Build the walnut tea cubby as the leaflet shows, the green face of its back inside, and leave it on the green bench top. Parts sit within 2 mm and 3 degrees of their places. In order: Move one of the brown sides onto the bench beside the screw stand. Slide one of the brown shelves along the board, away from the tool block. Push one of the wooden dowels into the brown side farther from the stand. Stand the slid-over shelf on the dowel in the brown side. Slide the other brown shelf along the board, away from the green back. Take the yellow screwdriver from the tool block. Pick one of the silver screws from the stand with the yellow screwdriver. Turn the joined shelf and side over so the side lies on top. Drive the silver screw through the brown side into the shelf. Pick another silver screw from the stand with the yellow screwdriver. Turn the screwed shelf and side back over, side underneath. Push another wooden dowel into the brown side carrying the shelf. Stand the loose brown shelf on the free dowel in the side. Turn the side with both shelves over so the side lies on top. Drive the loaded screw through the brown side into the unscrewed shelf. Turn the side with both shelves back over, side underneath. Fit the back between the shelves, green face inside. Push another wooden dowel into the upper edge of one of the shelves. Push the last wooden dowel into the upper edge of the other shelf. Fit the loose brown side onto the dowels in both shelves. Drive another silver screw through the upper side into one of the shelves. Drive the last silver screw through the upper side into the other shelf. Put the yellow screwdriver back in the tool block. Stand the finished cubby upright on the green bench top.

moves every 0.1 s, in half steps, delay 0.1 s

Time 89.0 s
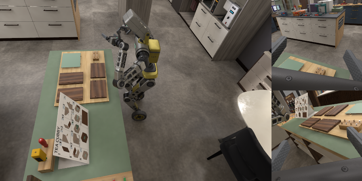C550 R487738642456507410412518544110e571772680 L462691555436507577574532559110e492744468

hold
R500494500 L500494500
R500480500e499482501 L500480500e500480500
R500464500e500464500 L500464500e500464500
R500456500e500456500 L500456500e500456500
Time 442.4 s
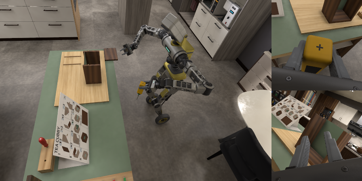C550 R490741566438478424458428555029e552738673 L533728452415547525528500596042e651708439

R473530581521550519500
R477536582525550514500
R480540582529550510500
R485542581533548506500
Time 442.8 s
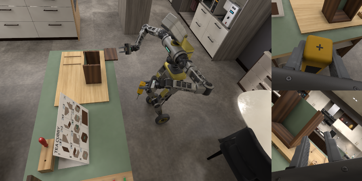C550 R484748583417480449489415552029e555737675 L533728452415547525528500596042e651709439

R492542580534544501500
R496540575534540498500
R500538568534536496500
R504536564532532494500
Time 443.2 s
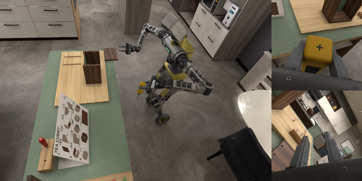C550 R482756598405488471502406533029e557736677 L533728452415547525528500596042e651708439

R507532558529528494500
R508528548527524495500
R507522539522518493500
R507516531518514495500
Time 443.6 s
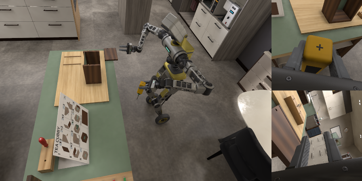C550 R483764611401496490503401510029e559735678 L533728452415547525528500596042e651708439

R507512522511510497500
R505508513506506497500
hold
hold
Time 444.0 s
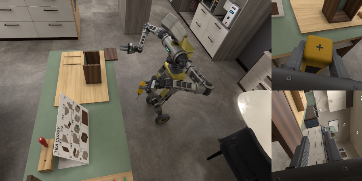C550 R485766616400500498500400500029e560734679 L533728452415547525528500596042e651708439

hold
R499534499e502528491
R499568499500500503500
R500584500
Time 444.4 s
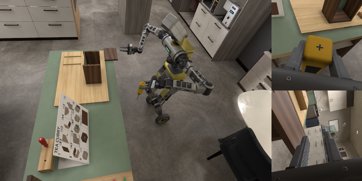C550 R484771616400500498500400500029e560736678 L533728452415547525528500596042e651708439

R497578500
R482560499
R466540499
R457518499
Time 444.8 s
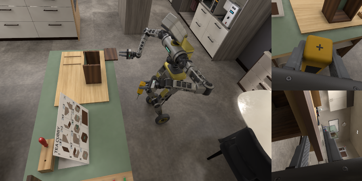C550 R482786616400499498501400500029e559747674 L533728452415547525528500596042e651708439

R456504501
R455498499
R457500499
R473500500
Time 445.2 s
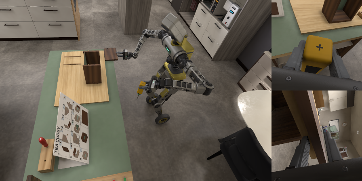C550 R472788615400499498501400500029e557749670 L533728452415547525528500596042e651708439

hold
hold
R501498501500500500471
hold
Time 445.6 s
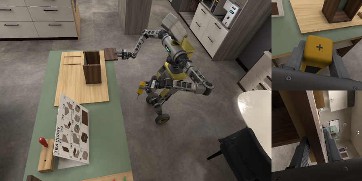C550 R470788615400499498501400500018e556750669 L533728452415547525528500596042e651708439

hold
R500498500
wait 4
R500474500
R500446500
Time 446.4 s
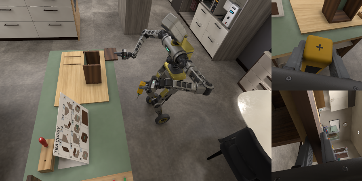C550 R470788615400500498500400500016e556750669 L533728452415547525528500596042e651708439

R500416500
R501402499496500502500
R498404496485500502500
R497420492473500503500
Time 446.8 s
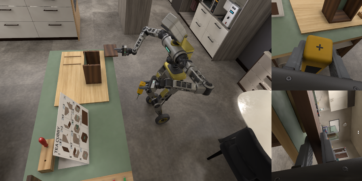C550 R470772615400501498499400501016e556742674 L533728452415547525528500596042e651708439

R497446489466498502500
R497468489463498502500
R495480487463498502500
R495484487463500499500
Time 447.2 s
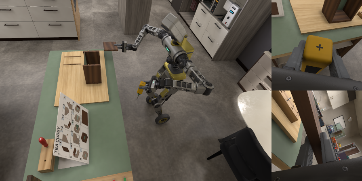C550 R469760613400500497499403524016e556738676 L533728452415547525528500596042e651708439

R498482487463500499500
R498482487463498502500
R497484489463498502500e493498496
R497484489465498500500e494502495
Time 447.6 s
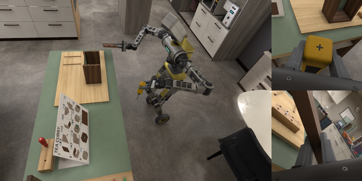C550 R468756610400500496498413550016e555739675 L533728452415547525528500596042e651708439

R497482489465498500500e496502496
R497484489463498502500e497508494
R497482489463500502500
R497482489465500500500
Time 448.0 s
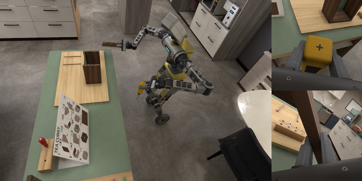C550 R467753608400500495496430572016e554739674 L533728452415547525528500596042e651708439

R497480486465498500500
R497476486465498500500
R497468486463498499500
R495460485465498500500
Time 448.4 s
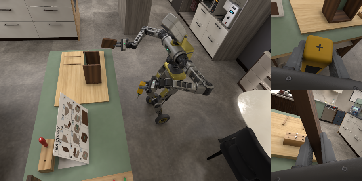C550 R466749605400500494495452588016e553741672 L533728452415547525528500596042e651708439

R495454482465498500500
R495448482463498499500
R493442480463498499500
R495438479465498500500
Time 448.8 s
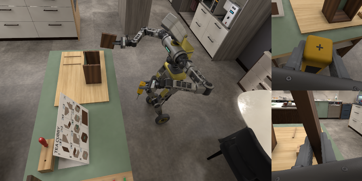C550 R465740601400500493493478597016e551742670 L533728452415547525528500596042e651708439

R493434478465498500500
R493432478465496500500
R493436478463496499500
R493442475463498499500
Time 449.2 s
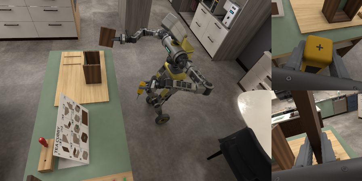C550 R464726596400500491491505599016e546743666 L533728452415547525528500596042e651708439

R492448471465498500500
R490454469463496499500
R489460468464496497500
R490464464464496497500
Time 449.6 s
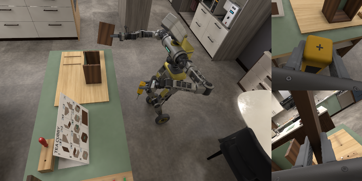C550 R461714589401500488489536593016e538746655 L533728452415547525528500596042e651708439

R490472461464496497500
R488478459464496497500
R487478458464496497500
R487480458464496497500
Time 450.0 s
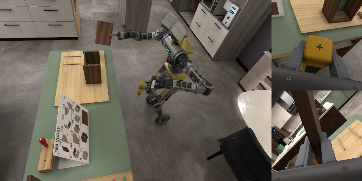C550 R459709582401500486489557581016e534748647 L533728452415547525528500596042e651708439

R487482455464494497500
R485484451466494496500
R483490444464494495500
R480494436464494495500
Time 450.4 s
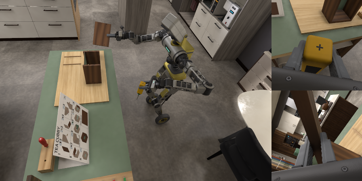C550 R456706572402500483489577563016e530751634 L533728452415547525528500596042e651708439

R475502426466492496500
R474508416466490493500
R473514408466490493500
R472516404466490493500
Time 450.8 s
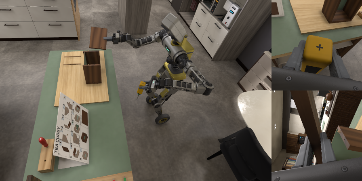C550 R450706556403501477491591539016e529752618 L533728452415547525528500596042e651708439

R469520401467490492500
R469520401467490492500
R472524404469490493500
R473532413470490494500
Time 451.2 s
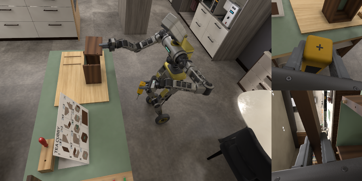C550 R442711532405501469497599511016e530751596 L533728452415547525528500596042e651708439

R483542447481494497500
R495550482
R500534500499498501500
hold
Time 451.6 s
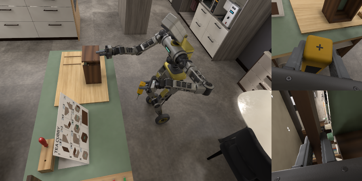C550 R439720522406500466500600500016e533752591 L533728452415547525528500596042e651708439

hold
hold
hold
R500504503
R500510503
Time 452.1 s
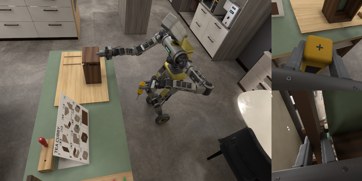C550 R439721522406499465499600500016e533753591 L533728452415547525528500596042e651708439

R500516503500500500500
R500514503
R500508503
hold
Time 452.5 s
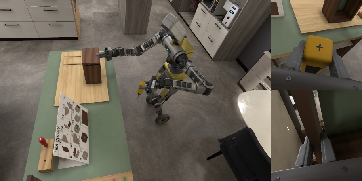C550 R439724523406500465500600500016e534754592 L533728452415547525528500596042e651708439

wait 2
R501500501
R501502501
R501504501
R501504501
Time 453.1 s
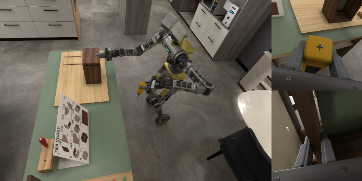C550 R439725523406500465500600500016e534755592 L533728452415547525528500596042e651708439

R500504500
R500504500
R501504501
R501506501
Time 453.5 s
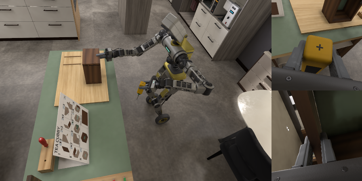C550 R439727523406500465500600500016e534755592 L533728452415547525528500596042e651708439

hold
hold
R501502501500500500500
R501498501
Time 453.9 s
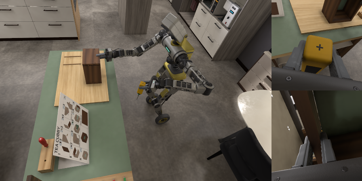C550 R439727523406499465499600500016e535756592 L533728452415547525528500596042e651708439

R501496501500500500500
R501498501500500500516
hold
hold
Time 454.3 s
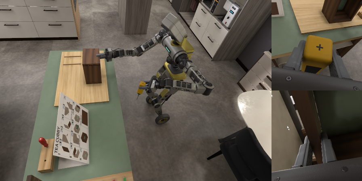C550 R439727523406499465499600500030e535756592 L533728452415547525528500596042e651708439

hold
hold
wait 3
R522500509
R549500518
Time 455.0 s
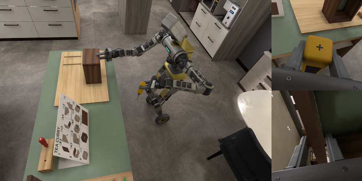C550 R440727523406499465499600500032e535756592 L533728452415547525528500596042e651708439

R573500526501500501500
R585498526504498501497
R573496509514492502500
R555492490526486504500
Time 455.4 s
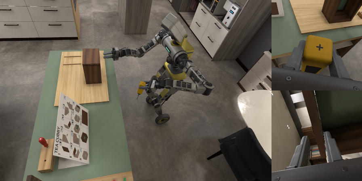C550 R456727528407499464498600502029e539764599 L533728452415547525528500596042e651708439

R540490480531484504500
R533488476533484506496
R530488476533484506500
R530490476531484504500
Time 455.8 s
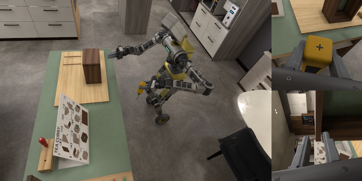C550 R464725524412505454493597525025e536762605 L533728452415547525528500596042e651708439

R532492477531484504500
R532492477530482506495
R530490479530482506500
R530490479531484504500
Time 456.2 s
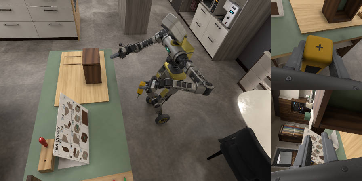C550 R472722518418515444483586548020e530754608 L533728452415547525528500596042e651708439

R532490477531484504500
R532490477531484504496
R530492479531484504500
R530492479530484506497
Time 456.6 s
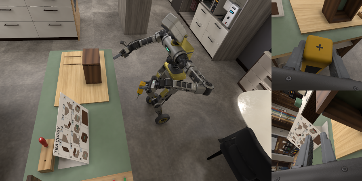C550 R478720514425526440474572564016e526746607 L533728452415547525528500596042e651708439

R532492477530484506500
R532490480531482504500
R532490480531482504500
R532492480531484504496
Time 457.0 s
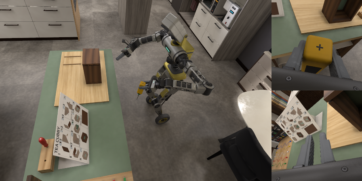C550 R484719510430536438463557574013e523739605 L533728452415547525528500596042e651708439

R532492480531484504500
R532490480531484504500
R530492482531484504500
R530492482530484506500
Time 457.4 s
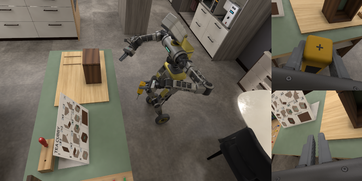C550 R491717505436548440452537580008e522730600 L533728452415547525528500596042e651708439

R530492482530484506500
R530490482531484504492
R530490482533484506500
R529492483530484506500
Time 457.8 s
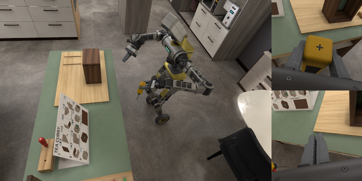C550 R498715501441559445441515580000e522721594 L533728452415547525528500596042e651708439

R526492486524486503500
R518494489519490503500
R510498495510496501500
hold
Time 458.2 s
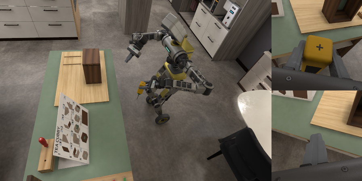C550 R503714498444566451434500575000e524713588 L533728452415547525528500596042e651708439

R500498500500500500500
hold
R500500500 B501500500
B507500496
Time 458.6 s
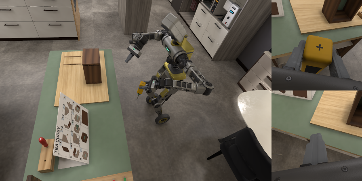C550 R503714498444567451434500575000e524712587 L533728452415547525528500596042e651708439

B518500490
B531500483
B542499476
R496502502 B551498471
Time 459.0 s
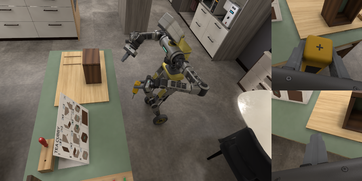C550 R488714500441567454438500578000e514713589 L516728453416547529533500594042e634708434

B558498467
B562498465
L497500500 B564498464
B563498465
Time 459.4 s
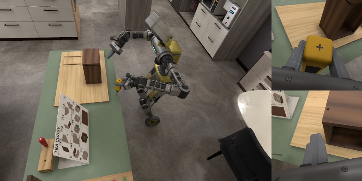C550 R461714507438567459445500584000e497713592 L484728456419547536541500591042e605708428

B559498467
B552498470
B544499475
L504496501 B533500481
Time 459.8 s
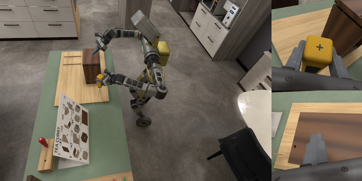C550 R431714516434567465453500589000e476713597 L450729464423547544550500587042e566709424

B521500487
R504496498 B509500494
hold
R504498498 L504496498
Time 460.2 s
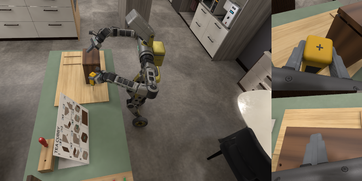C550 R422714520433567468456500590000e467713600 L439728467425547546553500585042e550709423

hold
hold
hold
hold
R500524503
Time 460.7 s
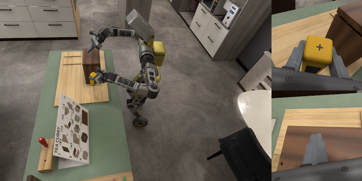C550 R423714520433567468456500590000e467713600 L440728467425547546553500585042e551708423

R497546506
R497544506
R499528501
R500520500
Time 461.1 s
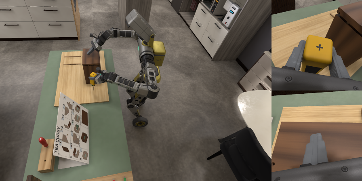C550 R422721520433567468456500590000e467717602 L439728467425547546553500585042e551708423

R499520499
R497524500
R497530500
R496538499
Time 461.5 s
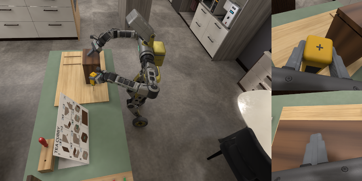C550 R422723520432565467456500590000e467719603 L440728467425547546553500585042e551708423

R494544500
R494552500
R494558500
hold
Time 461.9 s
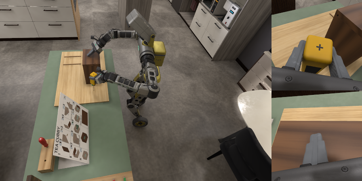C550 R422724520430563466456500590000e467721604 L440728467425547546553501585042e551708423

hold
hold
R493544502
R494528503
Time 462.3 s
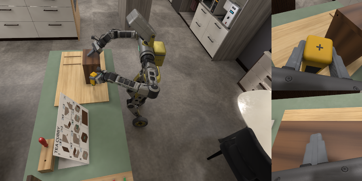C550 R423724520430562465456500590000e467721604 L440728467425547546553501585042e551708423

R497512503
R501494501
R501464501
R500436500
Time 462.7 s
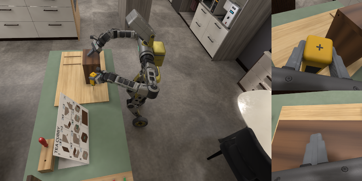C550 R422721520433566467456500590000e467717602 L439728467425547546553500585042e551708423

R503454500
R503484500
R500500500
hold
hold
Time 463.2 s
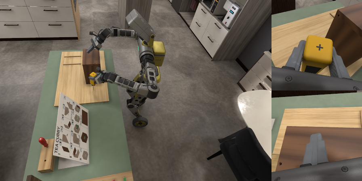C550 R423715520433567468456500590000e467713601 L440728467425547546553500585042e551708423

hold
hold
R501502501
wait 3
R500496500 L500494500
R500482500e500484497 L500480500e500482500
R501464499e500466497 L500464500e500462500
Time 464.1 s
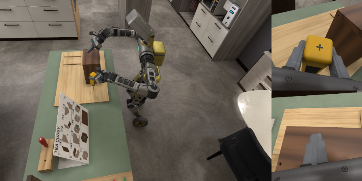C550 R423714520433567468456500590000e467712601 L440727467425547546553500585042e550707423

R501454501e500454497 L501452501e500452500
R501452501e501452499 L501450501e500454500
R500452500e501454499 L500452500e500460500
R500460500e500462497 L500460500e500466500
